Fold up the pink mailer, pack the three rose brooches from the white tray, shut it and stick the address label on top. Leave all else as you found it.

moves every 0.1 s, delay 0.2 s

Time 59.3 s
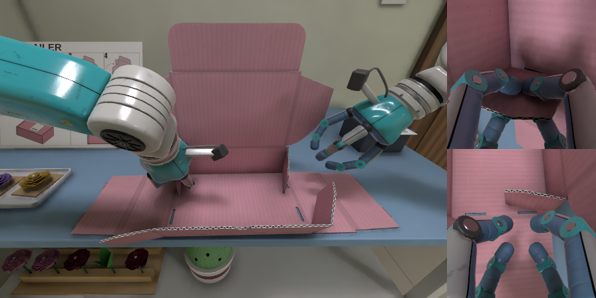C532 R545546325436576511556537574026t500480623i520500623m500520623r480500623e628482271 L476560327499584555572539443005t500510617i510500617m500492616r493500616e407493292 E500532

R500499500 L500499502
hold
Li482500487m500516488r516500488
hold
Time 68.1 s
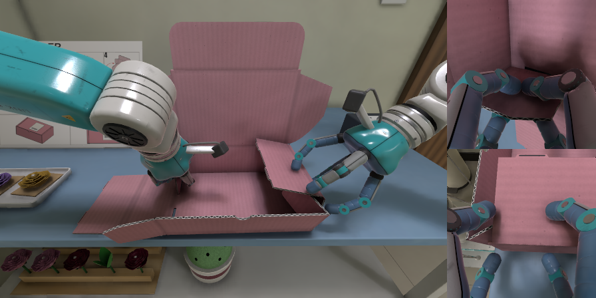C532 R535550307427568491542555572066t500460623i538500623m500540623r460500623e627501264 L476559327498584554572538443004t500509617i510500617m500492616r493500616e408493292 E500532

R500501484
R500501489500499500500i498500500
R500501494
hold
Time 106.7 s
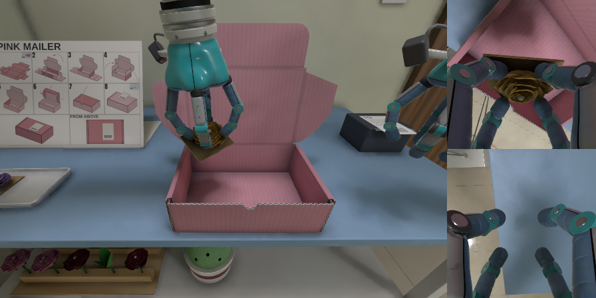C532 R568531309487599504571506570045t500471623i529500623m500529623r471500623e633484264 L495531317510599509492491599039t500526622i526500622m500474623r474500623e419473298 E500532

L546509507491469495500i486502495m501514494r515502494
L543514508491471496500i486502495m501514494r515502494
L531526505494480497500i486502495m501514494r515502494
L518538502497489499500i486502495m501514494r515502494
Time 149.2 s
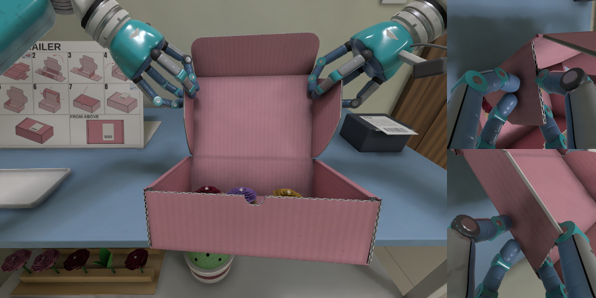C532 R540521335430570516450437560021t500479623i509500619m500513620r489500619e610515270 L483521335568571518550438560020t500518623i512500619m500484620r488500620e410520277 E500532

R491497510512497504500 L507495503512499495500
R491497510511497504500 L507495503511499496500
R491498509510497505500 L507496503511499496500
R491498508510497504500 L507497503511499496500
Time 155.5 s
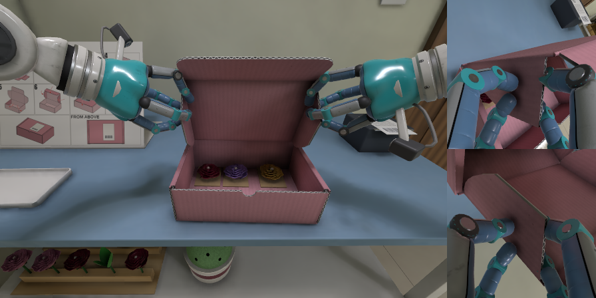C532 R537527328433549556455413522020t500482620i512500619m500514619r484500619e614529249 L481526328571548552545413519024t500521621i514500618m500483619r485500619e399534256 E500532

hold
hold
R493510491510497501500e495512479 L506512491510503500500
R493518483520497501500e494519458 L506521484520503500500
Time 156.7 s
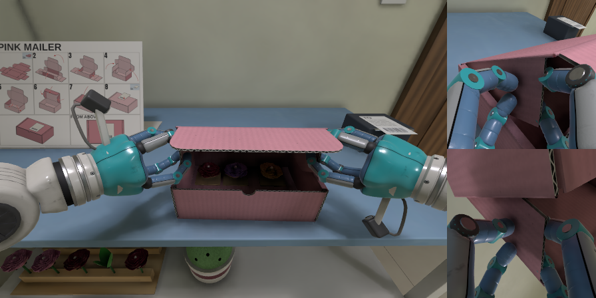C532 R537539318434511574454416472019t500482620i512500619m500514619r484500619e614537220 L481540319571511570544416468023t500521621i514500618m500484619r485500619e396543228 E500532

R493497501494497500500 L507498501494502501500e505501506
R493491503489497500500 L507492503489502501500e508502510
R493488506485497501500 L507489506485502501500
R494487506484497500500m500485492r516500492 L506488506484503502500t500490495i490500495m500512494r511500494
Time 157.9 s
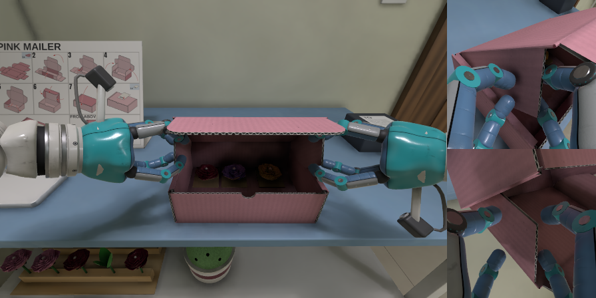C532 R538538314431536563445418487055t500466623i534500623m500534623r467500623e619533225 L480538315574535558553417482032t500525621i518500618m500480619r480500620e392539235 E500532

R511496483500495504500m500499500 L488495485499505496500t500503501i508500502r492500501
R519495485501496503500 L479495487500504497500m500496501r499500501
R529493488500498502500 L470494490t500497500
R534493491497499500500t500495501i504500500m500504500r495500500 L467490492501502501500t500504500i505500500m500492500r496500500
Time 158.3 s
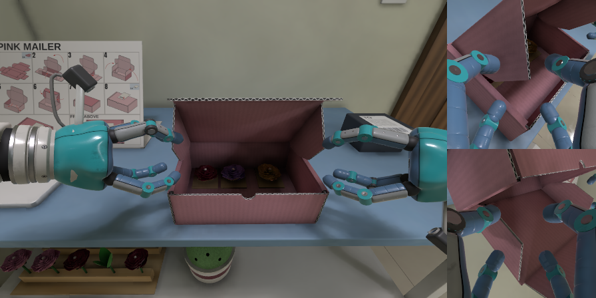C532 R541537307426534558449415485056t500465623i535500623m500535623r466500623e625528221 L476536310578534552549415481056t500537623i535500623m500468623r463500623e386536233 E500532

R521498503485501497500i505500500m500505500 L484477493501505509500t500513500i514500500m500484500r487500500
R505503517471504493500r495500500 L506464493502509517500t500522500i522500500m500477500r479500500
R498506524465506491500t500498500 L520460498502511522500t500524500i527500500m500473500r474500500
R498507525464508490500 L528463504502511526500t500524500i525500500m500475500r475500500e522478579
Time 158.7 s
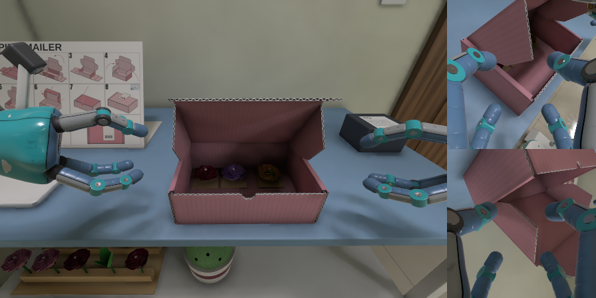C532 R551536306427544552447415498063t500461624i538500623m500538623r462500623e637513220 L468530306578539548555420477072t500543623i542500623m500458623r458500623e373526231 E500532

R497507523464509489500 L533465508503511529500t500515499e537470589
R497507521467510488500 L536467510503511530500e547457589
R496506520471510487500 L536469511502511530500t500503500
R497505518474509488500 L538469511502512531500t500502500
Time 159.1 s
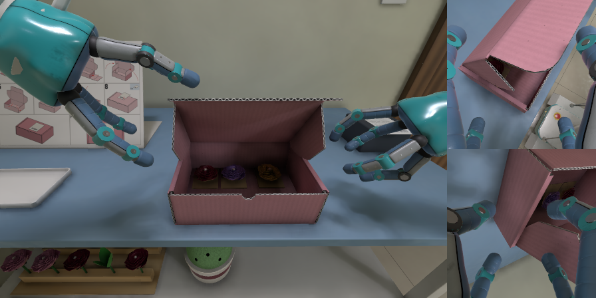C532 R550541316441576527438436546066t500460623i539500623m500539623r460500623e632512245 L479516307564567538576447463126t500569623i570500623m500430623r430500624e382516262 E500532

R497504514479508490500 L543468514502515534500t500501500
R498504510485506492500 L546470518501517535500
R499501505492503495500 L544476521501517532500e573426524
R500499500 L538483522501515527500e562437509
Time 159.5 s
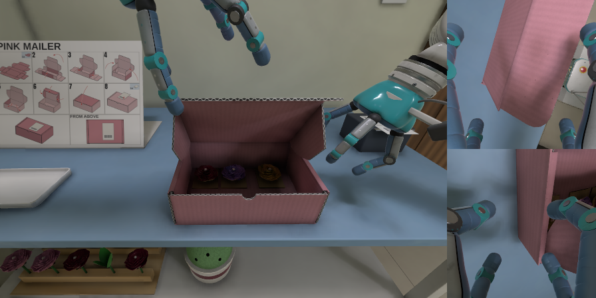C532 R549544322457590504438467571066t500460623i539500623m500539623r460500623e621507265 L496504313533590530583488446126t500571623i571500623m500429623r429500623e408490292 E500532

L528488519501511520500e549459500
L520494513501507513500e535475497
L509497507501503506500e517487498
L502498503501501501500e504497500
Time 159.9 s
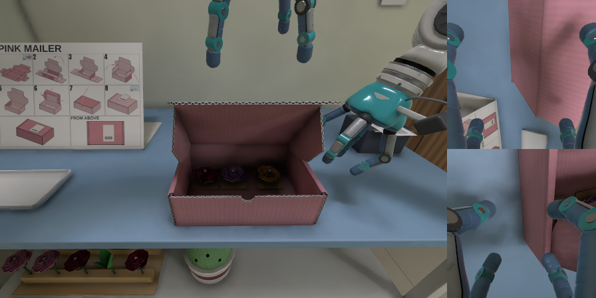C532 R549545323460592501438472574066t500460623i539500623m500539623r460500623e618507269 L510500322503596527570517430126t500571623i571500623m500429623r429500623e436466299 E500532

L500498500e499501500
Le500500500
hold
hold
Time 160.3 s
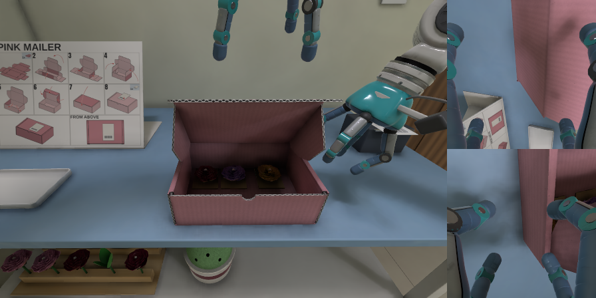C532 R549545323460592501438472573066t500460623i539500623m500539623r460500623e619507269 L511499323501596527568519429126t500571623i571500623m500429623r429500623e441462298 E500532

R494505501500498500500 L498502497500498500500
R489511502500496500500 L497507495500496500500
R489513501 L498510496
R493511500 L499512498
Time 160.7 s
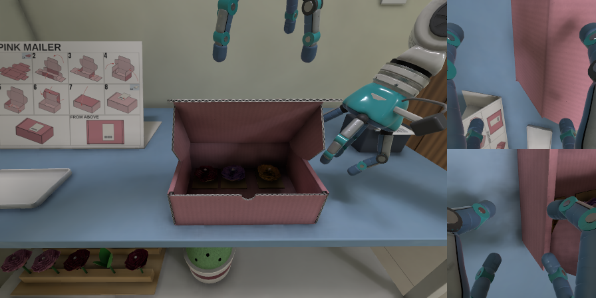C532 R548546324460591500437472572066t500460623i539500623m500539623r460500623e618507270 L511500323500596527569520431126t500571623i571500623m500429623r429500623e440462298 E500532

R496511499 L500518499
R499510499 L500523497
R500510498 L500527489497500500500
L500531483494500500500
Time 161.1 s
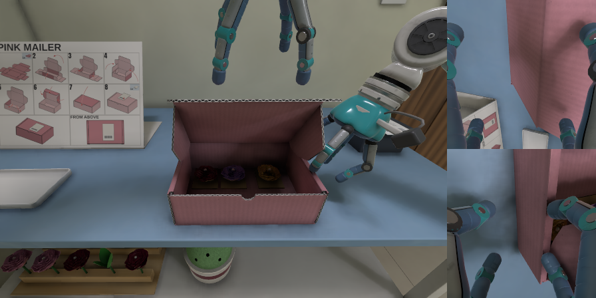C532 R545550324459591500436471571065t500460623i540500623m500539623r460500623e615510271 L510507322500596527570520432126t500571623i571500623m500429623r429500623e439465299 E500532

Rm500502501 L500534483492500500500
R501509498499500498500 L500535488492500500500
Rm500502502 L500534496492500500500
L500531504493500500500
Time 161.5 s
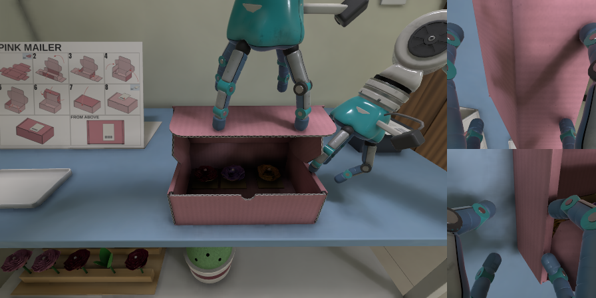C532 R545551325458591500436470571065t500460623i541500622m500539622r460500623e615510270 L511520316500598519571513430126t500571623i571500623m500429623r429500623e439473298 E500532

Ri498500502 L500525511493500500500t500499501r501500500
L500520514493500500500
R500509498m500503502 L500515515496500500500
L499511515
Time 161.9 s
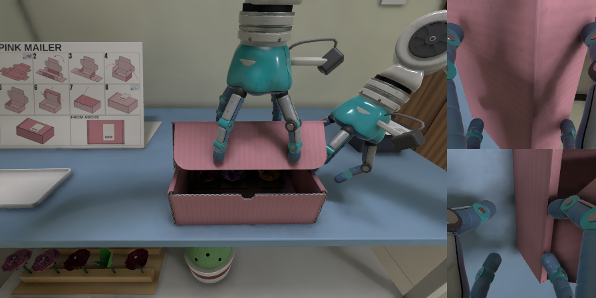C532 R545551325457590501436470571065t500460623i541500623m500539623r460500623e615510270 L511533317500600507571505429126t500572623i571500623m500429623r428500623e440481298 E500532

Ri498500501 L499511511r503500501
L500513506t500497501r504500501
Rm500504501 L500513502502500500500
Ri497500501 L500512500503500500500t500496501r505500502
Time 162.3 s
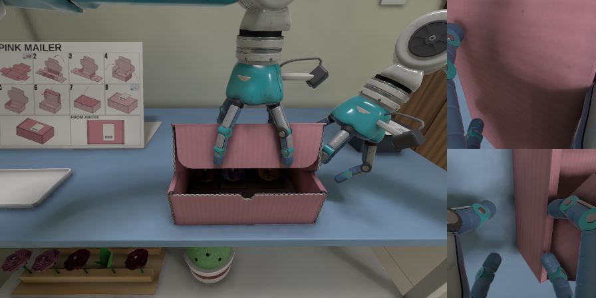C532 R545551325457590500436470571065t500460623i540500623m500539623r460500623e615510270 L511538321500600504570503429126t500572623i571500623m500429623r427500622e442483297 E500532

L499511498503499500500r505500502
L499510495502499500500t500497500i499500500r506500502
L499511494499500501500r506500502
R500508498m500505501 L500511493496500501500i496500501m500503501
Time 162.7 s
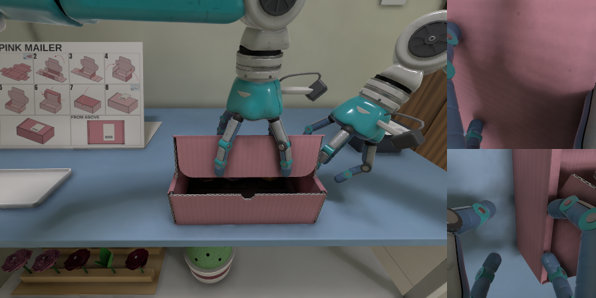C532 R545551325457590500437470571065t500460623i540500623m500539623r460500623e615510271 L511542320501600508571505430126t500571623i573500622m500428623r428500622e441486297 E500532

R501503498 L500508489494500501500r505500502
R503496499 L500505487493500500500t500498501i493500503m500505502e499510498
R510485499i497500500 L499505489495500500500i492500503m500507502
R518477500501502499500t500505500i494500499m500496500r504500500 L499509491498501501500i491500504m500508503r504500502
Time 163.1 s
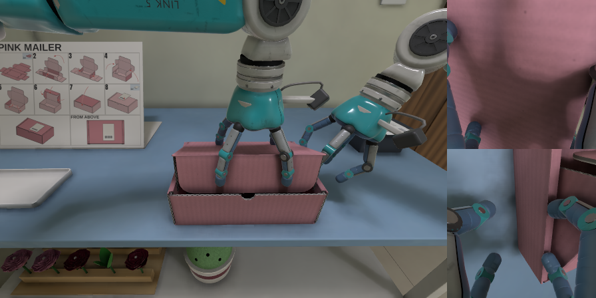C532 R545550324458591499436471571067t500460623i540500624m500540624r460500623e615510270 L511544317500600506571504430126t500570623i575500621m500425621r429500623e441487296 E500532

R525483503501513503500t500512500i488500499m500488499r512500500 L500509493499501501500i489500504m500510504
R529496505500525506500t500513500i487500499m500488499r512500500 L500507493499500500500t500499501i488500505m500511504
R531502507499530509500t500511500i494500500m500487500r512500500 L500497487i487500505m500511504
R531502508498531511500i495500500m500492500r505500500 L500487479497500500500i488500504
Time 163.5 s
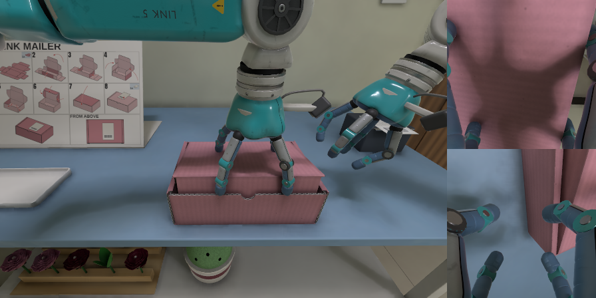C532 R554544325457590505447470579056t500467624i532500623m500536624r466500623e620507268 L511546314500600506571504430126t500569623i576500621m500425621r431500624e440489295 E500532

R530502508498531513500i497500500r505500500 L500487474496500500500t500501500i490500503m500508503r500500499
R531502507498530514500t500503499i497500499m500497499r503500499 L500494475t500502499i501500500m500499500r497500499
R531503507497529515500t500507498i491500497m500491497r509500497 L500504483498500501500i506500498m500495498
R531503508496528517500t500501500i499500500m500497500r501500500 L500511492i507500498m500494498r497500499
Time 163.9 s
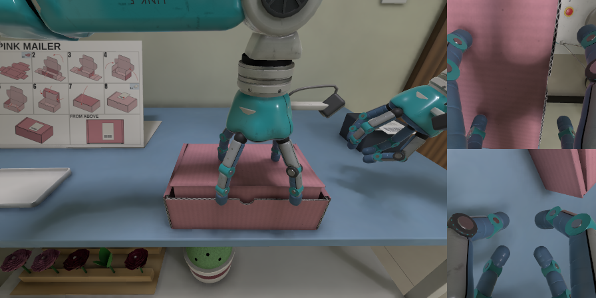C532 R566545330448582525493467594038t500476624i525500623m500527624r475500623e628509255 L511543306501600503571501430121t500569624i563500625m500436625r433500624e438489296 E500532

R530503508496527519500 L500513497i505500498
R530503508495526520500t500496501 L500513498
R530504508495525521500t500498500 L500508499500501500500i503500499
R531504508495524523500 Lt500502500i504500499m500497500r498500500
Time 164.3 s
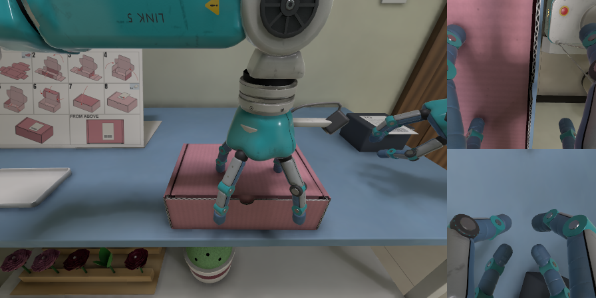C532 R580546334442570542539478589033t500478623i523500623m500523623r477500623e631513243 L511547302500600502571501430126t500571623i569500624m500430623r430500623e438491295 E500532

R530504509494522524500 L500498499i504500500
R530504509494520525500 L500494500m500497500r498500500
R530503509494519526500 L500488501
R530503508493518527500 L499483500i498500500m500501500
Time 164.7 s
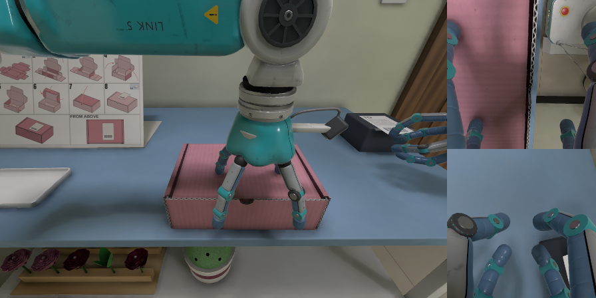C532 R593548338438553557570505571034t500476623i523500623m500524623r476500623e630519235 L511548302500600502571501429126t500573623i575500622m500427623r428500623e438492295 E500532

R530503508493516528500 L492476501500500498500m500501500
R528503508493514528500 L483472507501500497500t500495500i494500500m500505500r505500500
R525502508494511526500 L470475520502500496500t500488500i488500500m500512500r512500500e465492503
R521502507495509523500 L460481531502500495500t500488500i487500500r512500500
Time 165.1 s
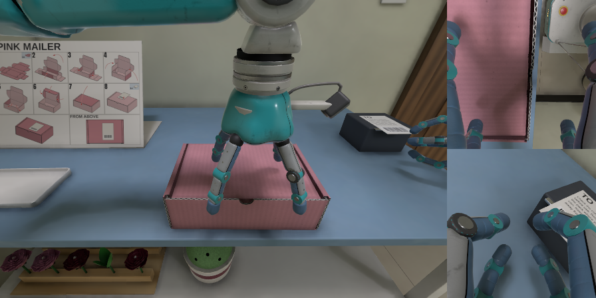C532 R606549342436534569576543550034t500476623i524500623m500524623r476500623e625525234 L508540303502600502571500429126t500573623i573500623m500428623r427500623e436489296 E500532

R516501505496506517500 L454485536502500495500t500490500i488500500m500510500r511500500
R511500503498504511500 L455486536502500495500t500493500i489500500m500510500r511500500
R506500501499502506500 L460487532502500495500t500495500i488500500m500510500r511500500
L465489528502500496500t500495500i488500500m500510500r511500500
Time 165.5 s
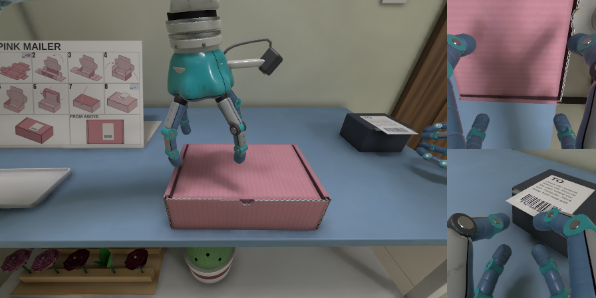C532 R614550345436520574564567537034t500476623i524500623m500524623r476500623e621527239 L491533316509599506570498429105t500559623i558500623m500440624r441500623e419485296 E500532

L473491521502500497500t500495500i488500500m500510500r511500500
L482493515t500493500i494500500m500510500r511500500
L491496507501500499500t500492500i495500500m500509500r505500500
Lt500491500i496500500m500504500r505500500
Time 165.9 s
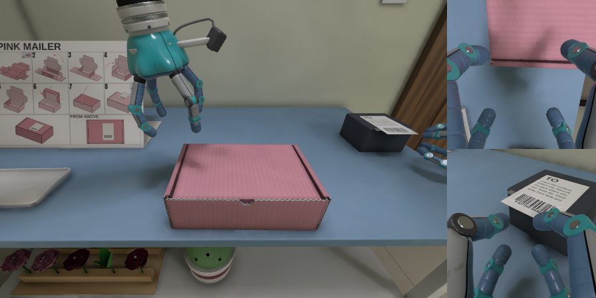C532 R615551345436518575562570536034t500476623i524500623m500524623r476500623e620527240 L478529327515599508570495429087t500553623i545500623m500452624r454500624e405483293 E500532

Lt500491500m500504500
Lt500499500i493500499m500507499r508500499
Lt500490498i480500495m500521495r520500495
Lt500496499i495500499m500505499r505500499
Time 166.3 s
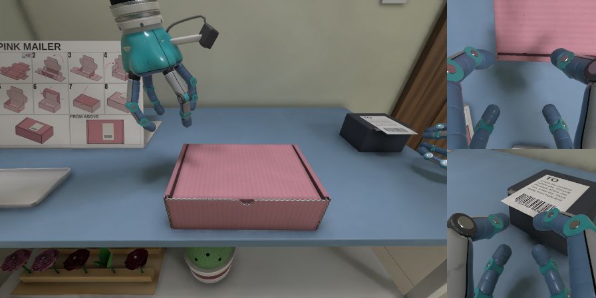C532 R615551345436518575562570536034t500476623i524500623m500524623r476500623e620527240 L477528329515598509570495429070t500542623i541500623m500459624r460500624e403482293 E500532

R499498502t500501499i498500499m500497499r503500499 Lt500492500i496500501m500504501r504500501
R497498506t500505498i492500497m500491497r508500497 Lt500489501i494500502m500506502r507500502
R494499510t500501500i498500499m500497499r502500499 Li491500502m500510501r510500501
R491499514t500504499i493500498m500493498r506500498 Lt500488500i489500500m500511500r510500500
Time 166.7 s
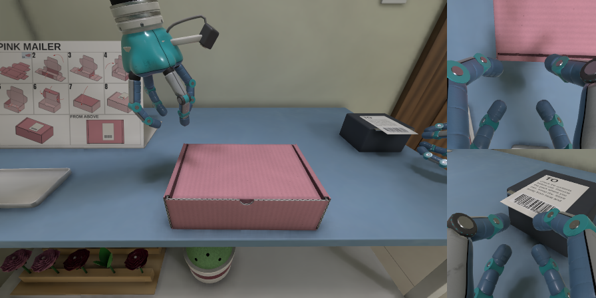C532 R615551346436518575562570536033t500477623i523500623m500523623r477500623e620527241 L477528329515598509570496429054t500536623i532500622m500468623r469500623e403482293 E500532

R490499516500499500500t500508497i489500496m500489495r511500496 Lt500494500i495500500m500506500
R491499514t500499501i501500501m500501501r499500501 Lt500495500i496500500m500503500
R493499511t500502499i497500499m500497499r503500499 Lt500498499i496500499m500504499r503500499
R495499508t500496503i507500504m500508504r493500504 Lt500494498i491500497m500509497r509500497
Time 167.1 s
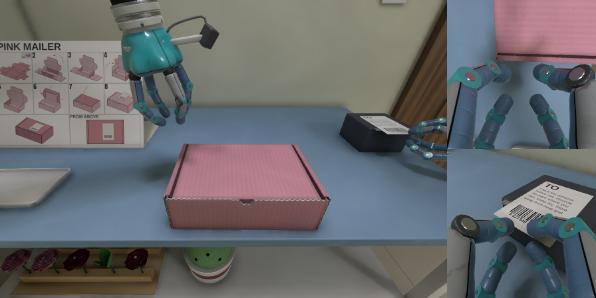C532 R611551352435518574561570537017t500483620i514500620m500513620r486500620e618527247 L477528329515598509570496429031t500523623i522500623m500479623r479500623e403482293 E500532

R497498505 Lt500498499i497500499m500503499r503500499
Rr495500502 Lt500495498i493500497m500507497r507500497
Lt500501501i504500501m500496501r495500501
Rt500505500i496500500m500496500r504500500 Li504500502r495500502
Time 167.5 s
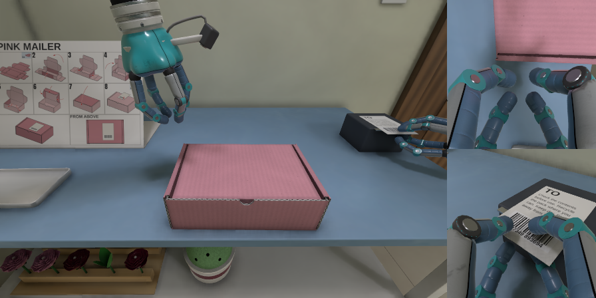C532 R609551356435518574561570537026t500480623i519500623m500519623r481500623e616526251 L477528329515598509570496429022t500519622i516500622m500484622r485500621e403482293 E500532

Rt500506500i494500500m500495500
Rt500506500m500494500r505500500 Lm500497501
Rt500506500i494500500m500494500r505500500
Rt500506500i494500500m500494500r505500500
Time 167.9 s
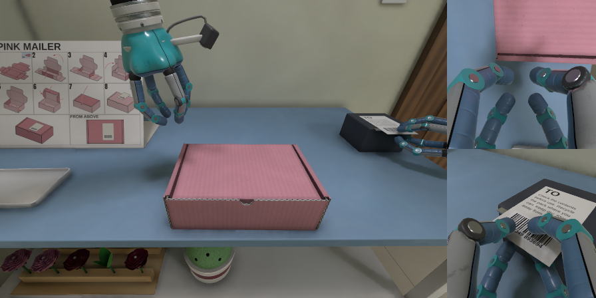C532 R609551356435518574561570537020t500484623i516500624m500517623r483500623e616526251 L477528329515598509570496429025t500520623i519500623m500481622r481500623e403482293 E500532

Rt500505500i494500500m500494500r505500500
Rt500502499i497500499m500497499
Rt500505498i493500497m500493497r507500497
Rt500501500i499500500m500498500r503500500
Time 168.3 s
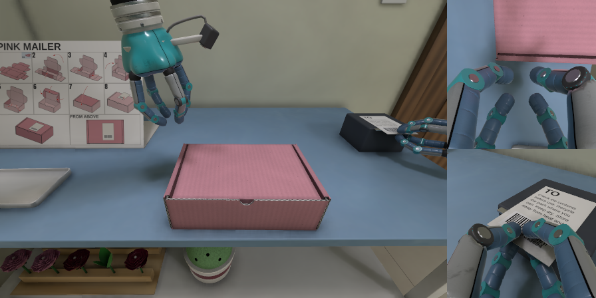C532 R609551356435518574561570537007t500490624i510500624m500511624r488500623e616526251 L477528329515598509570496429026t500520623i519500623m500481623r480500623e403482293 E500532

Ri498500499m500499499r501500499
Rt500504498i493500496m500494497r506500497
Rt500506496i490500494m500491495r509500495
Rt500504497i494500497m500495497r505500497
Rt500502498i496500498m500496498r503500498
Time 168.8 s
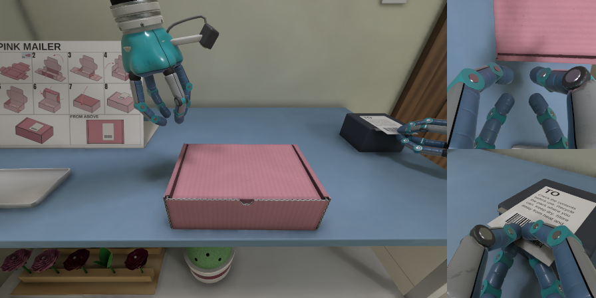C532 R609551356435518574561570537004t500492623i508500623m500509623r491500623e616526251 L477528329515598509570496429026t500520623i519500623m500481623r480500623e403482293 E500532

Rt500503498i495500497r504500498
Rt500504498i492500496m500494497r506500497
Rt500506497i490500495m500492496r509500496
Ri490500494m500491495r509500495
hold
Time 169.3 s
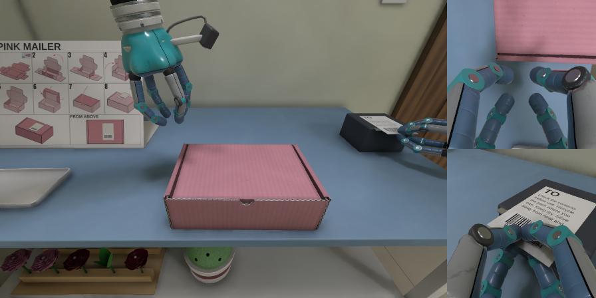C532 R609551356435518574561570537002t500492622i508500622m500508622r492500622e616526251 L477528329515598509570496429026t500520623i519500623m500481623r480500623e403482293 E500532

R500496498i490500495r507500496
R500493497i491500495m500492496
R501489496m500492495
R500485494t500506497i491500495m500490495r508500496 L500498499
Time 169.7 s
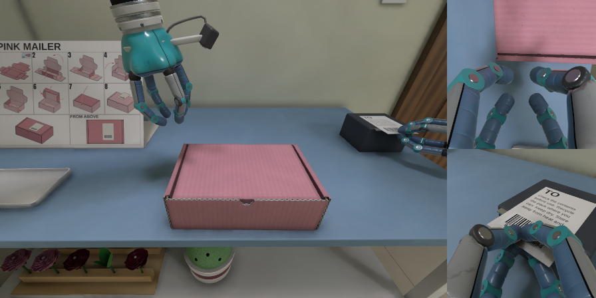C532 R609550356435518574561570537002t500493622i507500622m500508622r493500622e617526250 L477528329515598509570495429026t500520623i519500623m500481623r480500623e403482293 E500532

R500482493t500505498i492500496m500493496r506500497
R500482493t500504498i493500496
R500487496i494500497m500494497r505500497
R500494498t500503498m500495497
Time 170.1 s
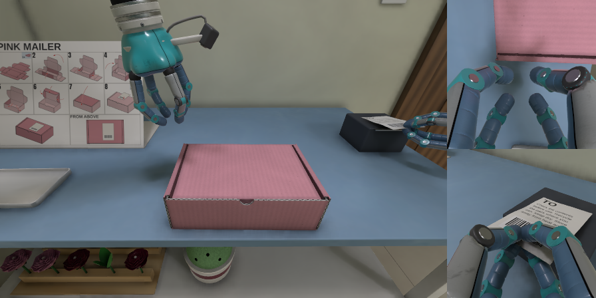C532 R609545354435518574561570537001t500493622i507500622m500507622r492500622e619526247 L477528329515598509570496429026t500520623i519500623m500481623r480500623e403482293 E500532

Ri495500497r504500498
hold
R498497498
R489491494t500504498i494499497m500494497r505499497
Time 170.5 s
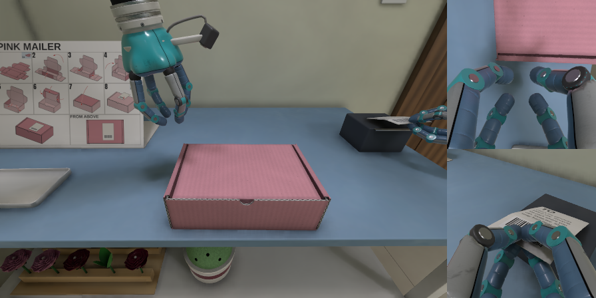C532 R609542353435518574561570537002t500493622i507500622m500508622r492500622e620525245 L477528329515598509570496429026t500520623i519500623m500481623r480500623e403482293 E500532

R478485489i493499497r506499497
R464482483500500499500r506499497e507504473
R452483479499501499500i493499496m500493496r506499497
R446486477i493499496r506499497
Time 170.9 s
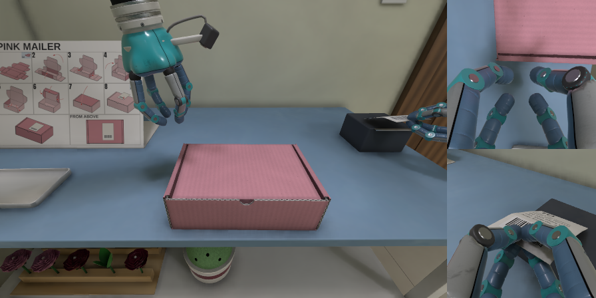C532 R603538350435518574562570537002t500493622i507500622m500508622r492500622e622527238 L477528329515598509570496429026t500520623i519500623m500481623r480500623e403482293 E500532

R444490476r505499497
R444493477500500500500i494499497m501494497
R444494477500500499500i494499497
R444494477i494499497
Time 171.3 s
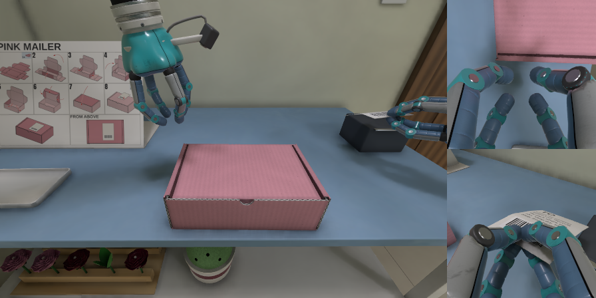C532 R583534341436520575563570535002t500493622i507500622m500507622r492500622e624528229 L477528329515598509570496429026t500520623i519500623m500481623r480500623e403482293 E500532

R443495477500500500500e483517495
R443496478499501500500
R444496478r505499498
R445497478r505499498
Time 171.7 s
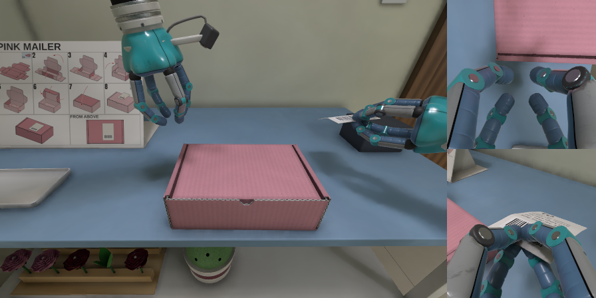C532 R559532332437520575563569535002t500493622i507500622m500508622r492500622e622530226 L477528329515598509570496429026t500520623i519500623m500481623r480500623e403482293 E500532

R445497478m501494497r505499498
R444498478500501500500m501494497
R445499478m501494497
R450502480501500501500t500503498i494499497m501494497
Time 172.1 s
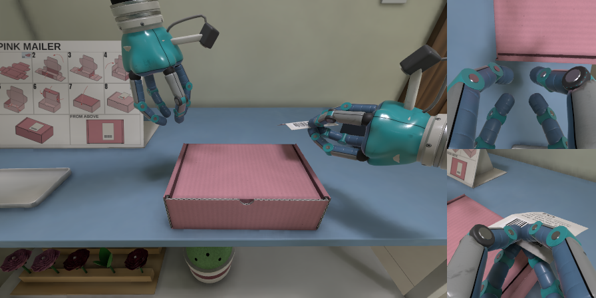C532 R535531322437521575564569534002t500493622i507500622m500508622r492500622e600544222 L477528329515598509570496429026t500520623i519500623m500481623r480500623e403482293 E500532

R458504483502500501500i494499497m501494497
R469506487i494499497m501495497r504499498e475502487
R478504491501500501500m501494497e485501491
R489503495t500504498i493499496m501493496r505499497
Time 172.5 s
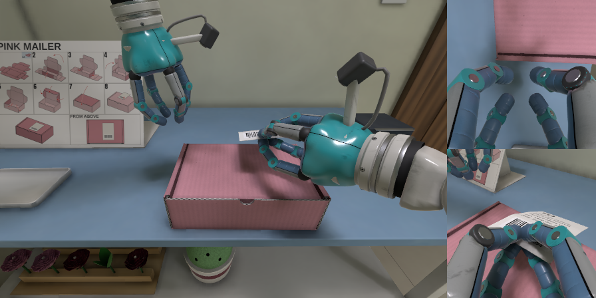C532 R514532314438519576563570534002t500492622i507500622m500508622r492500622e578550214 L477528329515598509570496429026t500520623i519500623m500481623r480500623e403482293 E500532

Rm501493496r506499497
Rm501493496
Rt500505498m501493496
Rm501493496
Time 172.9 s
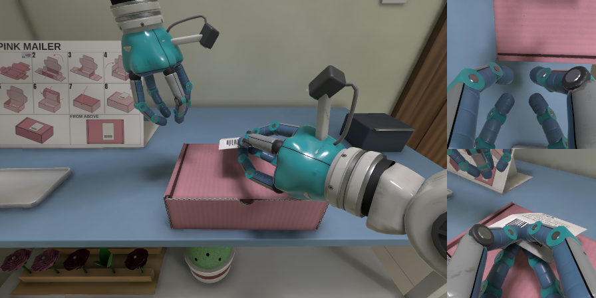C532 R508534312438518576563570534002t500492622i507500622m500507622r492500622e574550212 L477528329515598509570496429026t500520623i519500623m500481623r480500623e403482293 E500532

Rm501493496
Rt500504497m501493496
R500499500t500503498i494499497m501494497r505499498
Ri495499497m501495497r504499498
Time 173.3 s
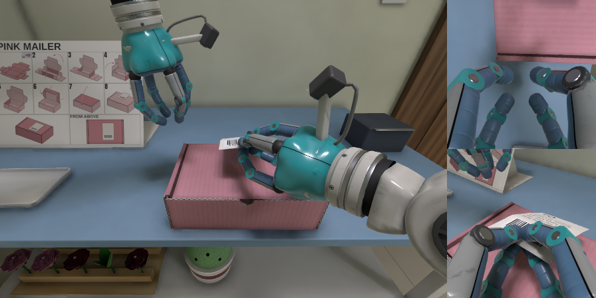C532 R508534312438518576563570534001t500493622i507500622m500507622r492500622e574550212 L477528329515598509570496429026t500520623i519500623m500481623r480500623e403482293 E500532

Rm501495497
Ri494499497m501494497r505499497
Rt500504498m501494497
R504499499i493499497m501493497r506499497
